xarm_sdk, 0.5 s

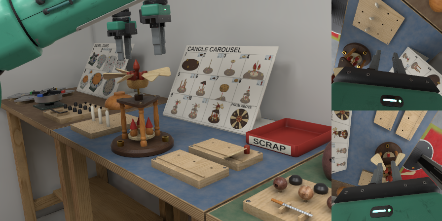R 587 -82 287, 2 -2 -100, -83 -56 -1, 22. L 652 209 252, 0 0 -100, 94 35 0, 32. Base. Camera -12 -865 362, 59 77 -24, 78 -62 -6
right.set_servo_cartesian([586.8, -82.3, 286.9, -179.7, -1.4, -56.0])
right.set_gripper_position(172)
left.set_servo_cartesian([651.7, 209.0, 251.7, -179.9, 0.2, 110.2])
left.set_gripper_position(244)
base.move(0.0, 0.0, 0.0)

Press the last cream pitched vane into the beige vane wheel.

right.set_servo_cartesian([621.2, -184.1, 244.9, -179.7, -0.5, -109.9])
left.set_servo_cartesian([652.0, 208.0, 251.5, -179.9, 0.1, 110.2])
